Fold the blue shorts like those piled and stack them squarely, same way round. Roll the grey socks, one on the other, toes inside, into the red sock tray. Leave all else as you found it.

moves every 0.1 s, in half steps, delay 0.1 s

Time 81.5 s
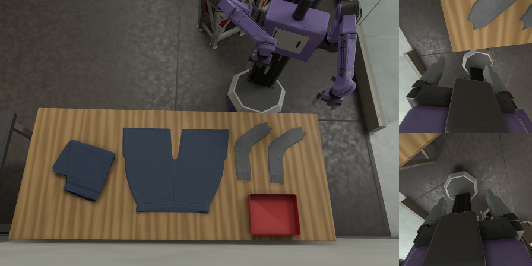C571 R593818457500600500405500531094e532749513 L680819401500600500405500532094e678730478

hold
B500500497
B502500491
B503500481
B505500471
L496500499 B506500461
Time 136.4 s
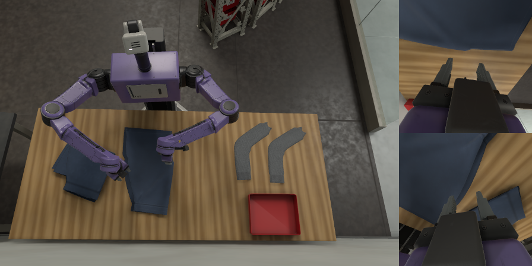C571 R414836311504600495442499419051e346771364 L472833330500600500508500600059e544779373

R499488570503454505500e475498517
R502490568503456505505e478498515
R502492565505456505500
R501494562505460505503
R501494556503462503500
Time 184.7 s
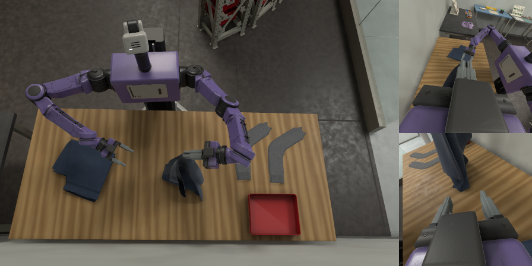C571 R423823326583544466462501408067e312793397 L493740311407534513513500599003e536768372

R519500507494490490500 L499500506500516500500
R515500506496492491500 L497500503500510500500
R511500505
hold
hold
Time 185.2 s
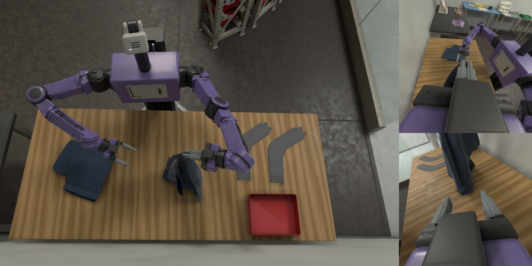C571 R427823327588538470467501405070e313794395 L493740311409534521523500597003e527764370

hold
hold
hold
hold
hold
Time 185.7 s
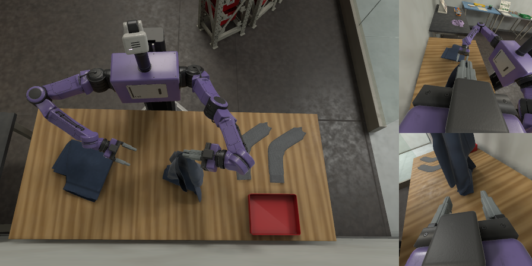C571 R427823327588538470468501405070e313794395 L493740311409534521523500597003e527764370

hold
hold
hold
hold
hold
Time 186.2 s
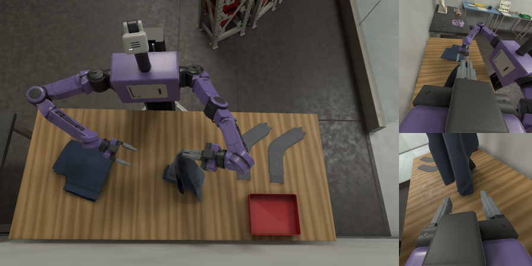C571 R427823327588538470468501405070e313794395 L493740311409534521523500597003e527764370

hold
hold
hold
hold
hold
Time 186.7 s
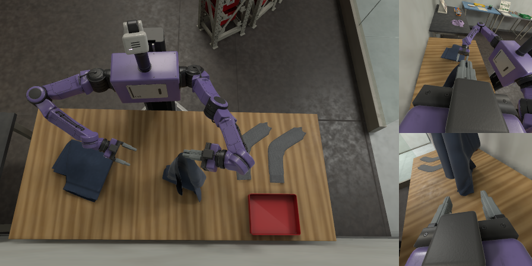C571 R427823327588538470468501405070e313794395 L493740311409534521523500597003e527764370

hold
hold
hold
hold
hold
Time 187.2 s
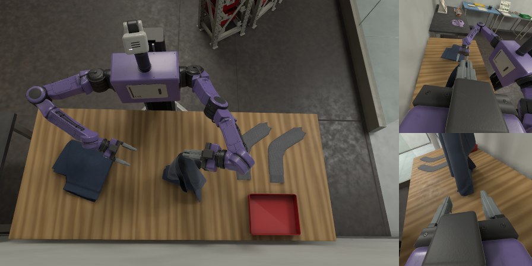C571 R427823327588538470468501405070e313794395 L493740311409534521523500597003e527764370

hold
hold
hold
hold
hold
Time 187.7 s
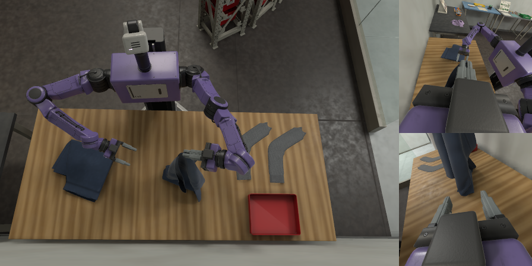C571 R427823327588538470468501405070e313794395 L493740311409534521523500597003e527764370

hold
hold
hold
hold
hold
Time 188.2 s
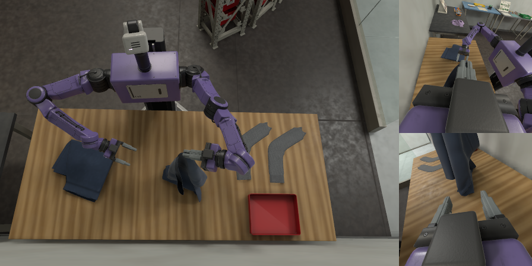C571 R427823327588538470468501405070e313794395 L493740311409534521523500597003e527764370

hold
hold
hold
hold
hold
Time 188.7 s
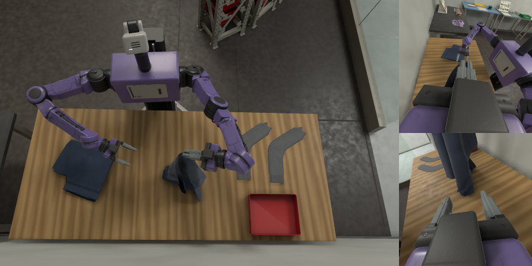C571 R427823327588538470468501405070e313794395 L493740311409534521523500597003e527764370

hold
hold
hold
hold
hold
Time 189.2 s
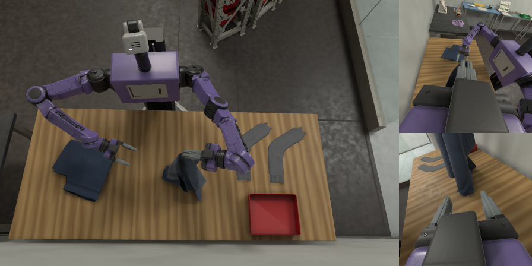C571 R427823327588538470468501405070e313794395 L493740311409534521523500597003e527764370

hold
hold
hold
hold
hold
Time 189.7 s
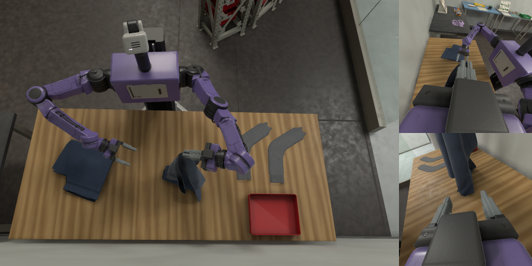C571 R427823327588538470468501405070e313794395 L493740311409534521523500597003e527764370

hold
hold
R485498500499498504500 L488500507
R471498499502496509497 L476500515
R457496500503496513500 L462502519499498498500e564524518
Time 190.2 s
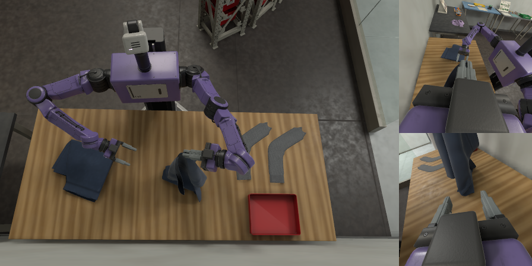C571 R426823327587538471468500405070e313794396 L492740312409535522523500597003e531766370

R451494498502496515500 L458502520
R449494500504496516500 L453504523499496498500
R445494499504494516497 L449504522
R443494498506494518500 L447506524500498498500
R441496498505494520500 L447508524499498498500
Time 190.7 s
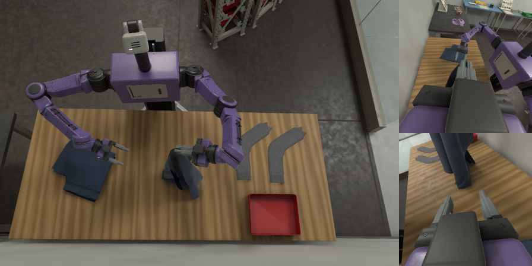C571 R416822327584548474471500404064e311795401 L483741316409536520521500598003e540769374

R441494498505494520500 L444510525499496496500
R439496497505494522496 L444510525
R439494497505494522500 L442512525499496496500
R441496496506494524500 L443514523
R445496497506492524500 L441516520499498496500e506508501
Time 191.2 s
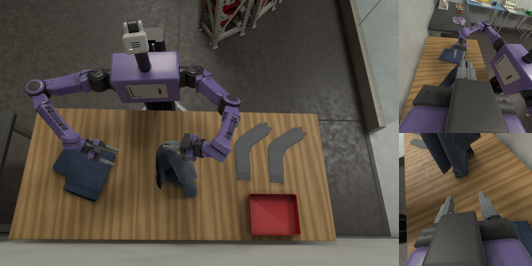C571 R403821326577561480475499403060e310794404 L472743321410539518519500598003e544771376

R448496495506492524495 L440518518499498496500e501510496
R454498495506492524500 L436524517
R458498496506492526500 L432532516499500496500
R464500495506492524500 L428544515499500496500
R468498494505494522500e508492477 L426552515499500496500
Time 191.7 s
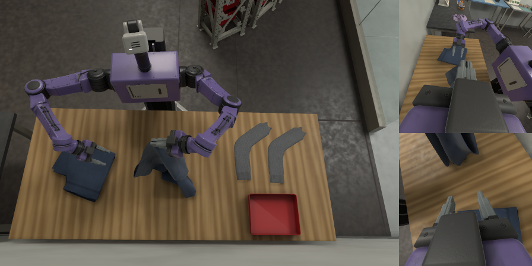C571 R393821325566574487480500402055e311792401 L459749324411542516518500598003e544773375

R475498494503494519500e507496479 L429560513499500496500
R475498492501494519497 L433564512499500496500
R477500492501494519500 L444568511499500496500
R477498492501492519500 L457570508499500496500
R479500493502492517500 L476572504499498496500
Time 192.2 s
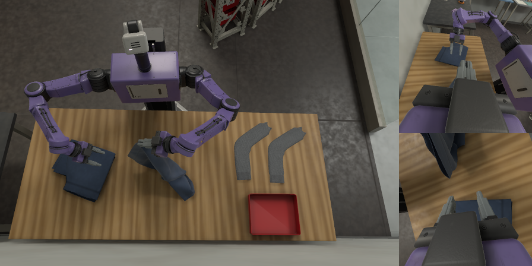C571 R388821324556582491485499401052e312790397 L445761327412546516518500598003e543776373

R482498491502492517500 L494574499499496496500
R482500491502494517500 L515578491499494496500e525534506
R484500492501494519497 L528580486499494496500e532540512
R485500492503494519500 L542582482499492496500
R488500491503492519500 L548580479499492496500
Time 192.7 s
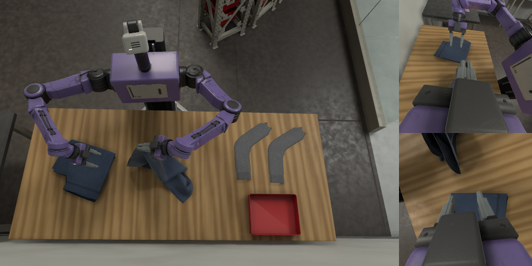C571 R384820322546589495490499400049e314788393 L445777326413548513515500599003e548783375

R490500491501492519500 L553576478501492496500
R492500492501492519500 L555570479501490496500
R494502490500494515500 L558564482501490496500
R498502491501496511500 L560560482499488496500
R500502492500498508500 L566556483499488496500
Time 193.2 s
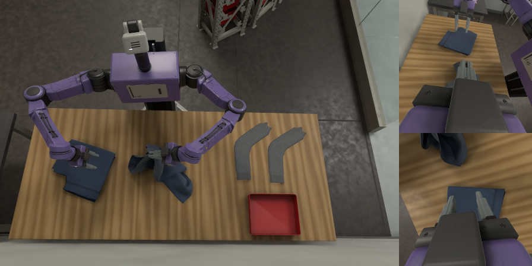C571 R382821320535594498495500400049e317785389 L456792321414550507508500600003e556789380

R504500491500500506497 L570554482500488494500e531524532
R506500491 L574550483501488494500
R508502492501498504500 L574548483501488496500
R508502492499498504500 L577546482501486496500
R511504490499498506500 L577544482499486496500
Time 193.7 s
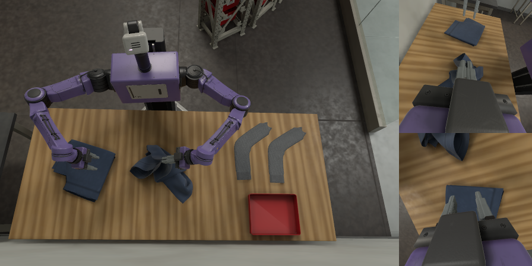C571 R383821318531595499496500400046e319784386 L471803318415553500499500600003e562793388

R513504491 L578542484499488496500
R515504491501500504500 L576542484499488496500
R516506492501500504500 L574538485501488496500
R518506492501500504500 L572536485501488496500
R520506493499498504500 L572534485501486496500
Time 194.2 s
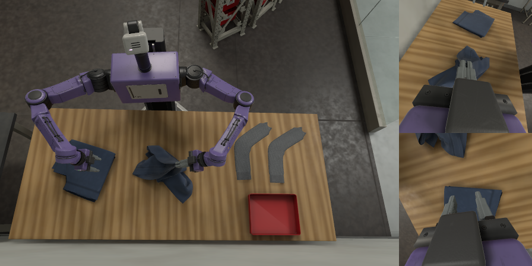C571 R386822316528596499497500400046e321783383 L486811314417555492491500600003e567795394

R520506493499498504500 L570532484501484496500
R520506493499498504500 L567530486501482496500
R522506493 L565528485501482496500
R522506493501500504500 L563526487500482498500
R524506496 L563526487500482498500
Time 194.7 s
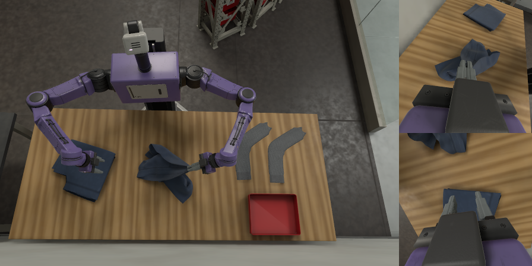C571 R390823315525597500498500400046e324781379 L500818311420557483479500598003e570796400

R522506495499500504500 L561524486500484498500
R524506496499498504500 L561522488500484498500
R522506495 L556518489500484498500
R522506495 L554518491500486498500
R522504495500500502500 L552516490500486498500
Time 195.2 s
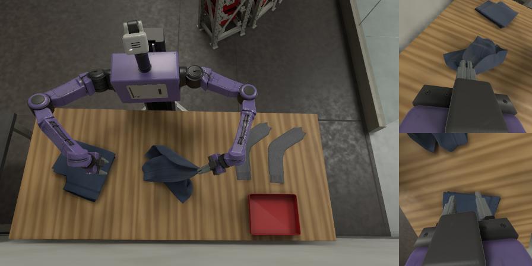C571 R395825314523597500499500400046e327780376 L512822308423558474468500595003e572797405

R522504495e513504483 L550514490500488498500
R522504495499500504500e515502481 L546512491500488498500e503510511
R519504497 L539512491500490498500
R513504497 L528510495
hold
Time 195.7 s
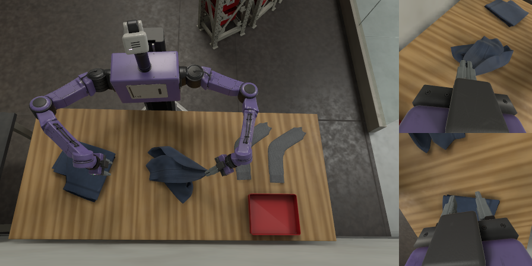C571 R399826313521598500499500400046e330780373 L521825306425559469461499592003e572798407

hold
hold
hold
hold
hold
R513502499501500502500
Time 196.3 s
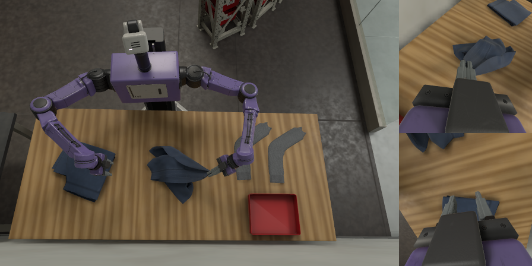C571 R399826312521598499499500400046e330780373 L523826306426559468460500592003e572798407

R527506499
R544510497501500504500
R555514495500500506500
R561518495500500506500
R565522496500500508500
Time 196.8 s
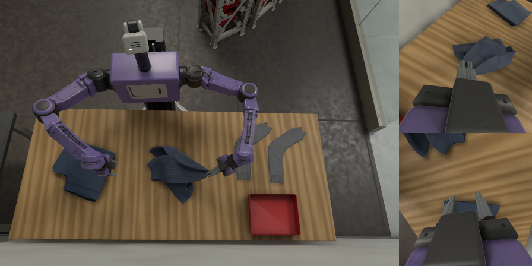C571 R408828312518598500499501400046e336778368 L523826306426559468460500592003e572798407

R567526496498500508500
R567530494498500508500e557498463
R569534495498500508500e557506463
R569538497500500508500
R569540497500500508500
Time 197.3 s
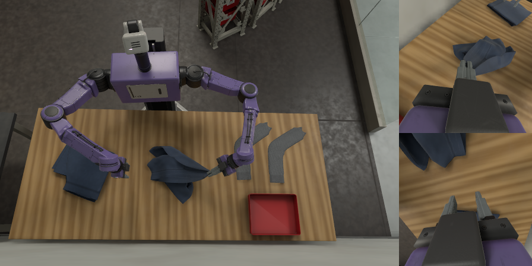C571 R421834310512599500499500400046e348777360 L523826306426559468460500592003e572798407

R566542498500500508500
R562542499500500508500
R558544500498500508500
R553546501498500508500
R549550500498500508500e552524480
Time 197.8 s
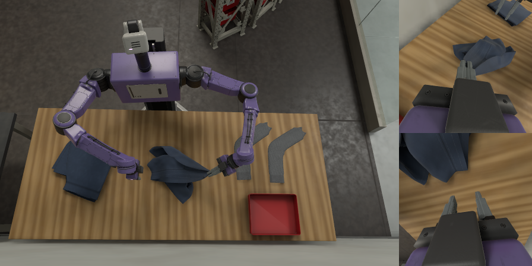C571 R434843310505600500499500400046e361779354 L523826306426559468460500592003e572798407

R543550500500500506500e550526482
R537550501500500506500
R531544499499500506500
R527540500
R518526500
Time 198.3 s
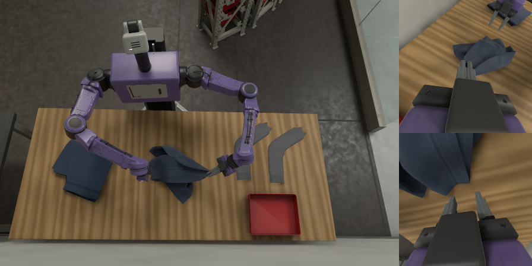C571 R442853310500600500499500400046e370783351 L523826306426559468460500592003e572798407

R510514500500500502500
hold
hold
hold
R502504500
R502510500
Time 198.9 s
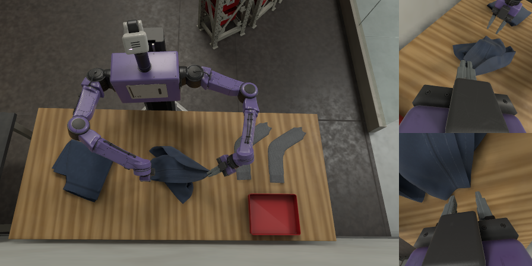C571 R443854310500600500499500400046e372784351 L523826306426559468460500592003e572798407

R504518499
R504522499
R507524498
R509526498500500498497
R509526498
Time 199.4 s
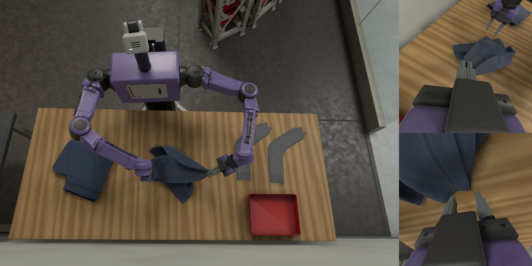C571 R444858310500600500499500400046e374786351 L523826306426559468460500592003e572798407

R508528500e507524496
R508530500
R509528498
R509528498
R507524498
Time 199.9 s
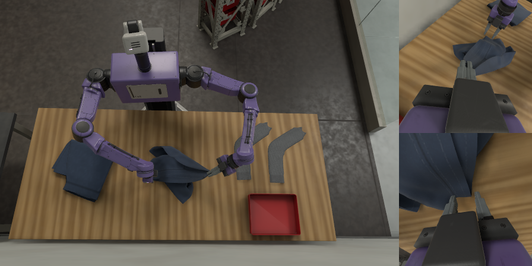C571 R446864309500600501499501400043e375790350 L523826306426559468460500592003e572798407

R504522499
R504518499
R504512501
R502506500
hold
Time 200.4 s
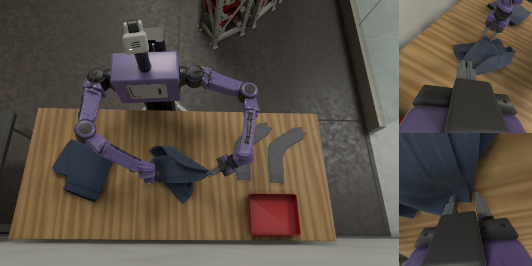C571 R447868309500600500499500400043e377791350 L523826306426559468460500592003e572798407

hold
R500504500500500502493
hold
hold
hold
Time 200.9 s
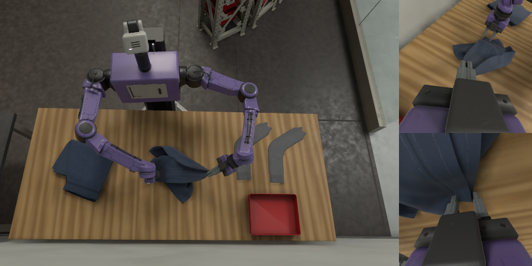C571 R447868309500600500499500400036e377791350 L523826306426559468460500592003e572798407

R500504500500500500490
R500504500500500500490
R500504500500500500496
hold
hold
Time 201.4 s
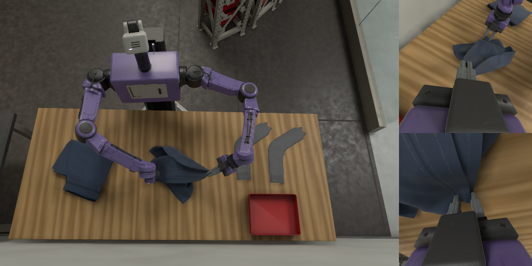C571 R447868309500600501499501400023e377791350 L523826306426559468460500592003e572798407

hold
R498506500498500500492
hold
hold
hold
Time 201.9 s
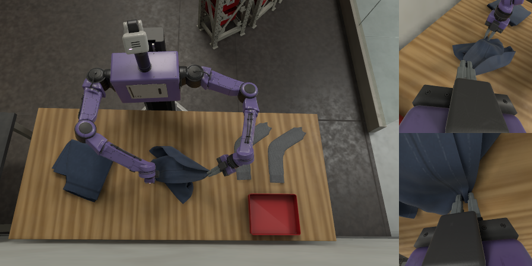C571 R447868309500600500499500400016e377791350 L523826306426559468460500592003e572798407

hold
R499504498500500502494
hold
hold
hold
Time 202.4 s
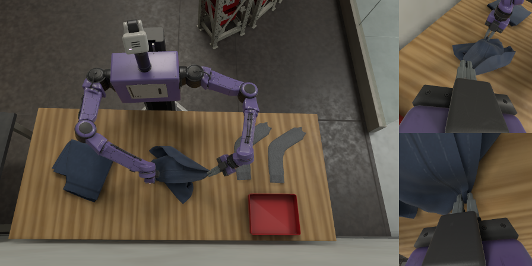C571 R447868309500600500499500400012e377791350 L523826306426559468460500592003e572798407

R498506500500500500494
R498506500500500500494
R498506500500500500495
R498506500500502500495
R498506500
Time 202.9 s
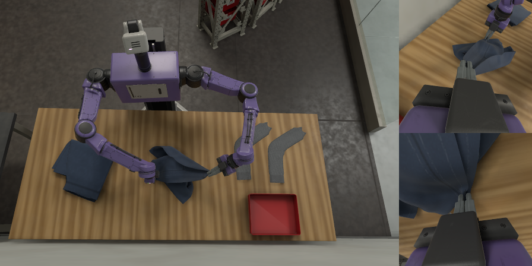C571 R447868309501600500499500400006e377791350 L523826306426559468460500592003e572798407

hold
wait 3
R496496499
R496486499
R494474499
R494464499
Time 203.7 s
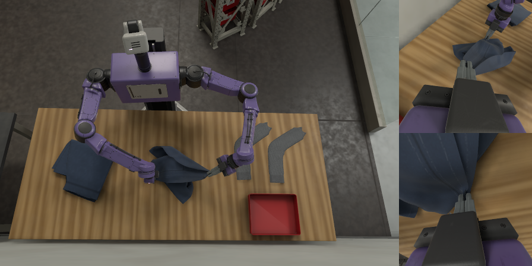C571 R447866309500600500498500400005e376790350 L523826306426559468460500592003e572798407

R494456499e493480502
R492452498e491482502
R492450498e493480502
R493450496e491480504
R494452499
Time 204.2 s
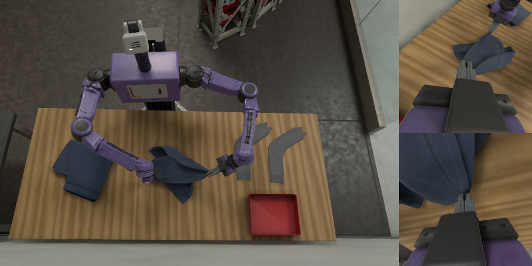C571 R445856309500600500498500400005e374785351 L523826306426559468460500592003e572798407

R494454499
R494458499
R496466499
R496478499
hold
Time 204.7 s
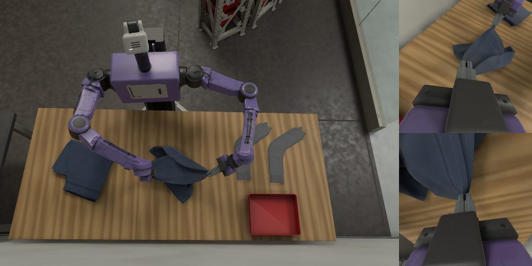C571 R444849308500600500498500400005e373781351 L523826306426559468460500592003e572798407

hold
hold
hold
R498486500 L500494500
R498472500498498501500 L500490500498498500500
R496460499496500501500 L498486500
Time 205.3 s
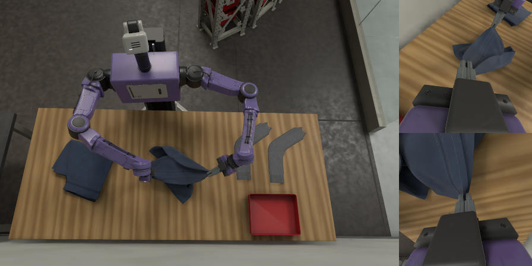C571 R444847308500600500499500400005e373780352 L523825306426559468460500592003e572798407

R496454499494500500500 L498484501498498501500
R494450499494500500500e492478506 L496482501
R495446497e492478508 L496480501500498502500
R495444497494500500500e492476508 L496478499
R494440499494500500500e493472511 L498476500500498502500
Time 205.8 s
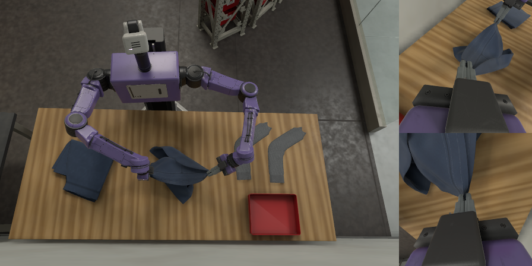C571 R443836308500600496499496400005e371775353 L522822306426558466459500591003e573798408

R494436499492500500500e493470511 L498472501500498502500
R492436498492500500500 L498470501500498502500
R492434498492500500500 L496468501500498502500
R492434498492500500500 L496466501500498502500
R494432499492500500500 L496464499500498502500
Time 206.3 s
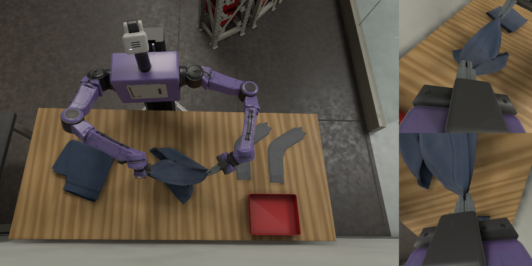C571 R442823307500599490499490401005e370769356 L521816306425557465458500591003e573796408

R494430499492500500500 L496460499500498502500
R494430499489500501500e497472514 L498456500497498503500
R492430498489500501500 L498452501497496503500
R495430497487500501500 L498446501497496503500
R494432499487500501500 L496442501499496504500
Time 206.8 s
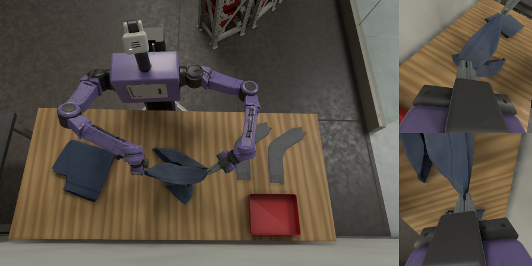C571 R441809307500599483499483401005e369762359 L521807306425555463456500590003e573794408

R494430499485500500500 L496438501499498504500
R494432500485500500500 L496434499497496505500
R494432500485500500500e496476517 L498430500
R494432500485500500500 L498428500497496505500
R494432500484500500500 L498426501
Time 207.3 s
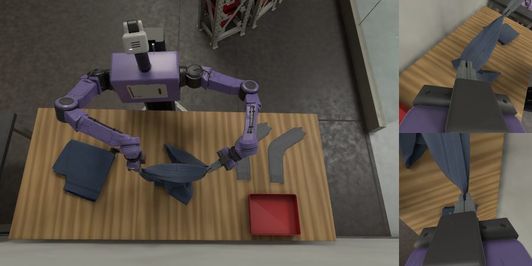C571 R440795307499596473499473404005e368757363 L520793306424552460454500589003e572792407

R494432500484500500500 L498426501499496506500
R496432501485500500500 L498424501497496505500
R496432501485500500500 L498424501497496505500
R495432503485500500500e500480516 L496426501497496503500
R493434502485500500500 L496428501497496503500
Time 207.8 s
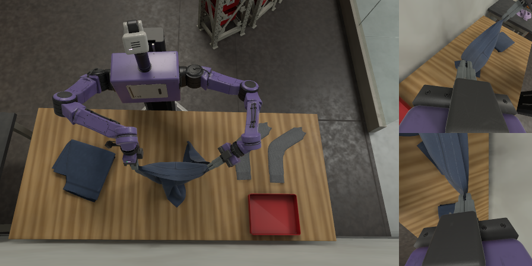C571 R439782307499593463499463407005e368751367 L520778306424549458452500588003e571788405

R493436502485500500500 L496430501497496505500e492486484
R494436500485500500500 L498432501497496505500
R495436503485500500500 L498434501497494505500
R495436503488500499500 L498436501497494505500
R495438505488500499500 L497438503497494505500
